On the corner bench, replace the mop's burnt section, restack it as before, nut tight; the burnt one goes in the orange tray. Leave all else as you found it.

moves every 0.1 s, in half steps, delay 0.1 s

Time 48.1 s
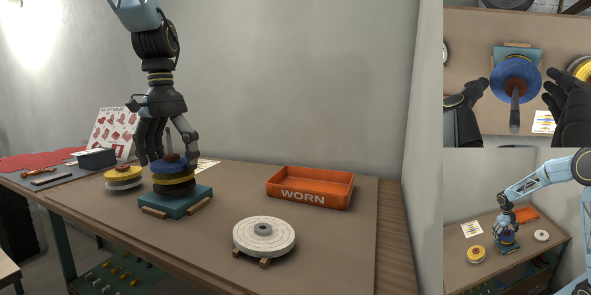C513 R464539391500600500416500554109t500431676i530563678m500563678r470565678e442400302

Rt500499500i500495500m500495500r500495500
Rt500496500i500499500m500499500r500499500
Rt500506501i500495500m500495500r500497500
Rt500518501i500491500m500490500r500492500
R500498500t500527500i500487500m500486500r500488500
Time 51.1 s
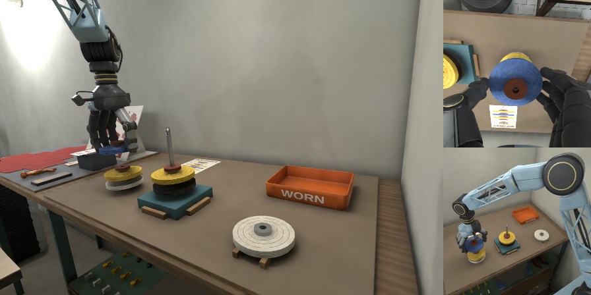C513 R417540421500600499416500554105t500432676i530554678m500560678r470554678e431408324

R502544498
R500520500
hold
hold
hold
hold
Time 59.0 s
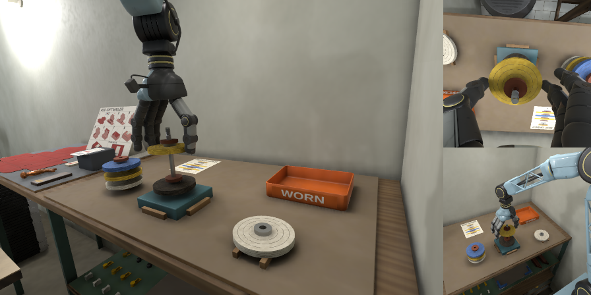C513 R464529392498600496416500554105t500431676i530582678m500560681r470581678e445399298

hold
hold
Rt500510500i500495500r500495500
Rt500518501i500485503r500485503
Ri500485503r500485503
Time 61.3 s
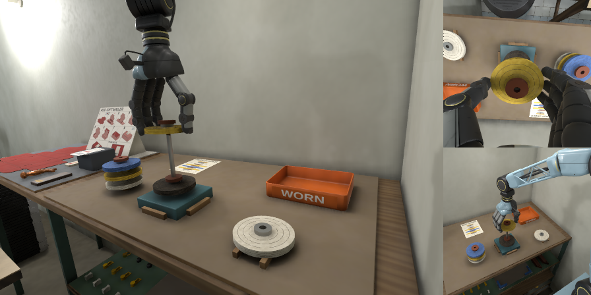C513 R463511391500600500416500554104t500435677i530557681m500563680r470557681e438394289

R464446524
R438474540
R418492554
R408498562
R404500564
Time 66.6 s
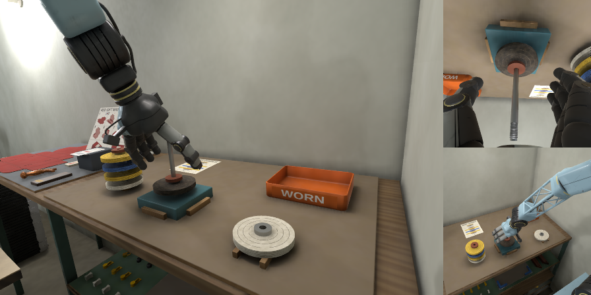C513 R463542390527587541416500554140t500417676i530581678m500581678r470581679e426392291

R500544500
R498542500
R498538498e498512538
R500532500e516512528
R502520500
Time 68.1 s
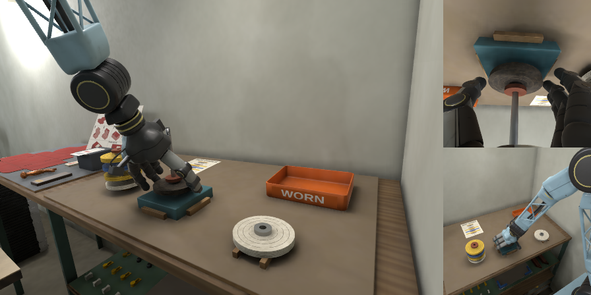C513 R463554390527587542416500554112t500426677i530583678m500561681r470581679e426396301

Rt500505500m500493500
Rt500505500m500492500
Rt500506500m500491500
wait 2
Rt500505500
hold
Rt500506500m500491500
hold
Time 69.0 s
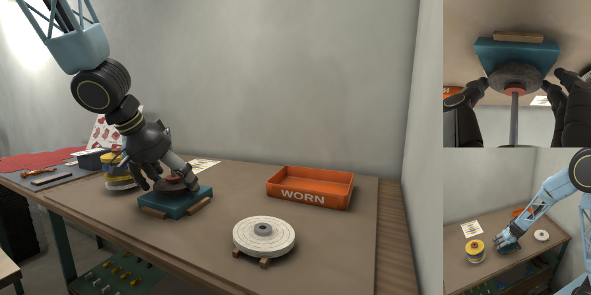C513 R463554390527587542416500554105t500431677i530583678m500559681r470581679e426396302

R502498498
hold
hold
hold
R500486500
R500474500
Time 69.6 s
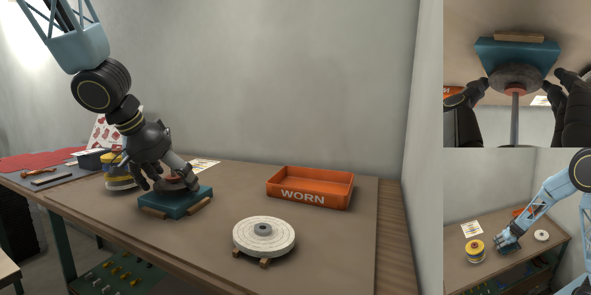C513 R463553390527587542416500554105t500431676i530583678m500560681r470581679e425396301

R500468500
R502474498498500500500
R502478500496500502500e512492474
R500478498e512494476
R500476498498500502500e510494476
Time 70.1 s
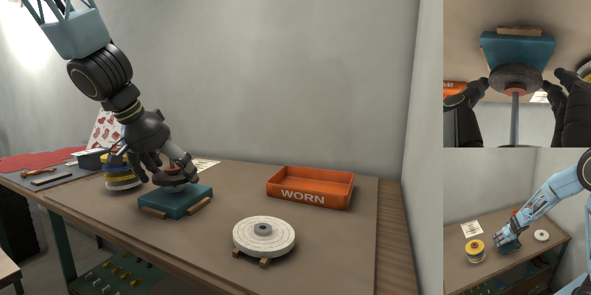C513 R463547390526588541416500554105t500431676i530583678m500560681r470581679e425394295

R502476500496500502500e512494476
R504478500494500504500e520496480
R502480500490500506500
R502478500490500506500
R502480500488500508500
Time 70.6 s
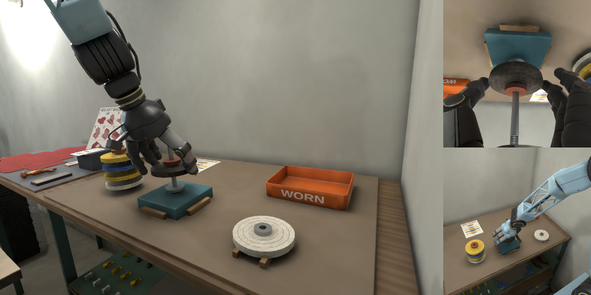C513 R463542390524590536416500554105t500432676i530583678m500560681r470581679e430393290

R502478500488500508500
R504474502480500514500
R502468502472500518500
R504468504468500522500
R504470504468500522500
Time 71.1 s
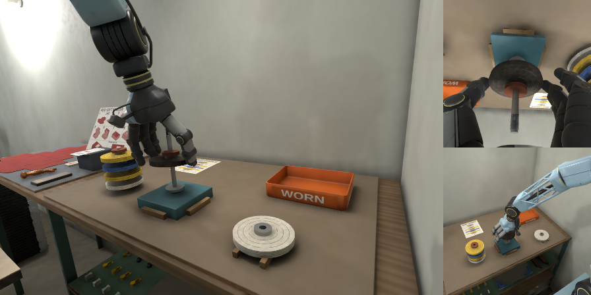C513 R463535391514597521416500554105t500432676i530582678m500561681r470581679e439394290

R502472504470500520500
R502476504472500518500
R502482502478500514500
R502488500484500510500
hold
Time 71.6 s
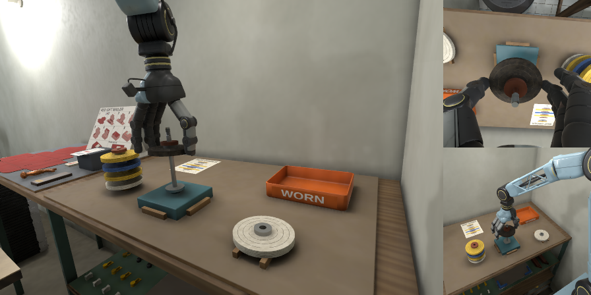C513 R464529391498600497416500554105t500432676i530582678m500560681r470581679e448399296

hold
hold
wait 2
Rt500516501i500491502r500491502
Rt500517501i500485503r500485503
Ri500485503r500485503
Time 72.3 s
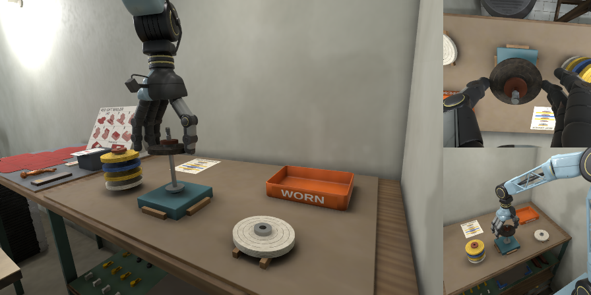C513 R464529391497600496416500554104t500434677i530576680m500561681r470574680e448399297

Rt500514501i500487502m500488501r500488502
R498498500i500491500m500486500r500491500
Ri500493500
Ri500494499r500495499
hold
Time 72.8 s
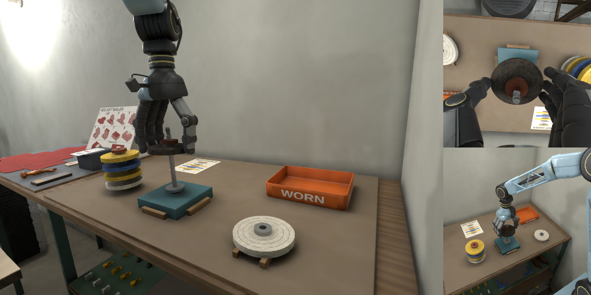C513 R464529391497600496416500554104t500434677i530561681m500562681r470560681e448399297

hold
hold
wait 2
R500492498504500498500
R502482496508500496500
R502472496508500496500
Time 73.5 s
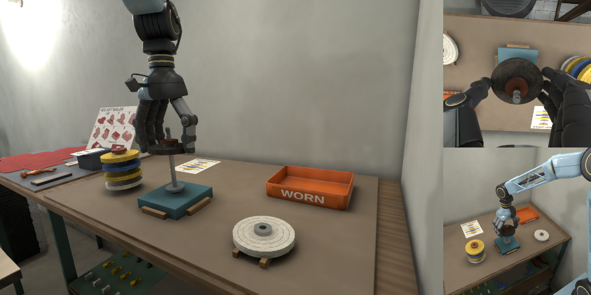C513 R464527391499600499416500554104t500435677i530558681m500563681r470558681e446398295

R500462498
R500444500
R500422500
R506414498
R516422500
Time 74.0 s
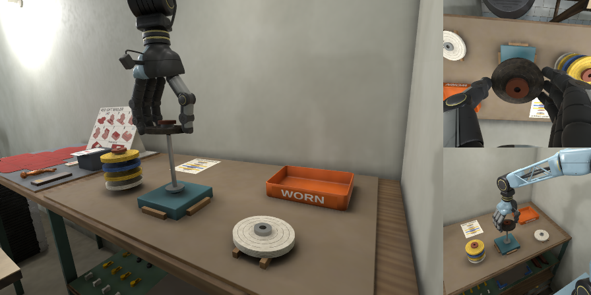C513 R465510391500600500416500554104t500436677i530558681m500563680r470558681e441394288

R544446502
R572472504
R598492506
R610498508
R614500506
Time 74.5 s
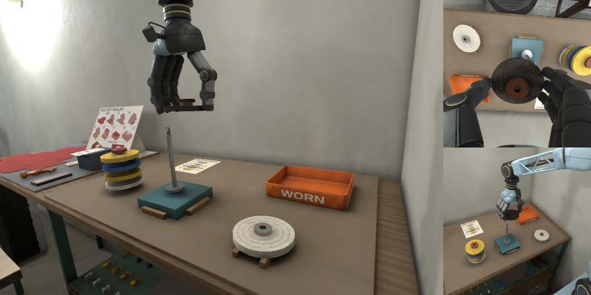C513 R483505392499600500416499554104t500436677i530558681m500563680r470558681e447396289

R614500506500500498500
R614500506
R614500506
R614500506
R614500506
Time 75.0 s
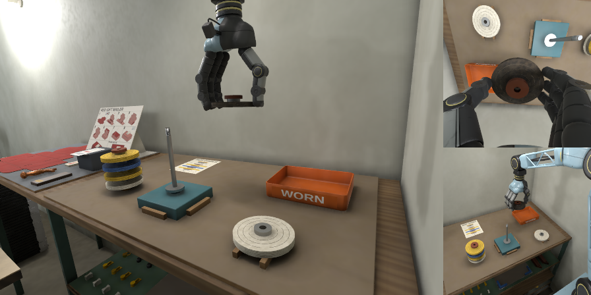C513 R515505394499600500416500554104t500436677i530558681m500563680r470558681e461404295

R614500508
R614502508
R614512506
R608526506
R594548506
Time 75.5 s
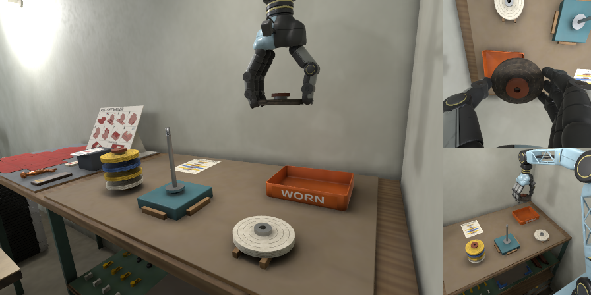C513 R541507396499600499416500554104t500436677i530558681m500563680r470558681e477416302

R578568506
R554584502
R534594500
R516600500
R506602500
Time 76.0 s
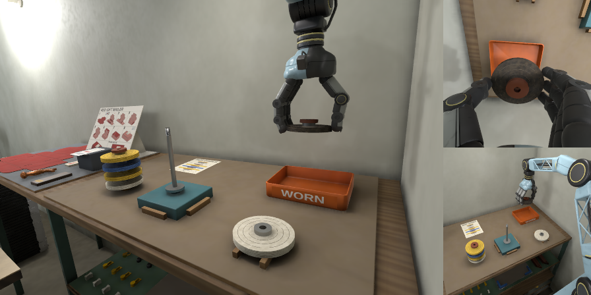C513 R554531396499600499416500554104t500436677i530558681m500563680r470558681e488427307

R500600500
R498590500
R498570500
R500546500
R500520500
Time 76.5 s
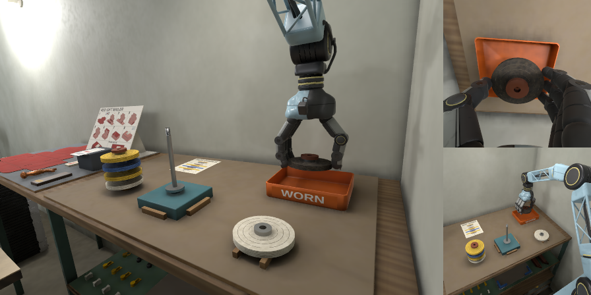C513 R554549396500600500416500554104t500436677i530558681m500563680r470558681e492433310

hold
R498498500
hold
hold
hold
R498506492500502500500
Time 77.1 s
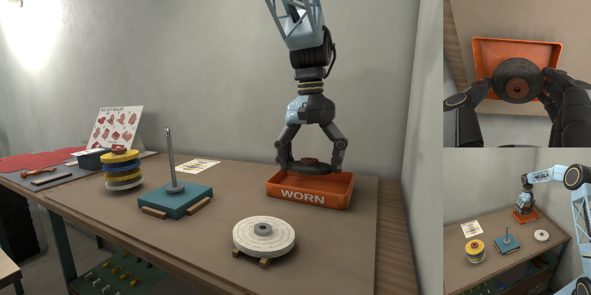C513 R554550397500600500416500554104t500436677i530558681m500563680r470558681e492433310

R496516486
R496532486
R496544492
R498546496
R500538500
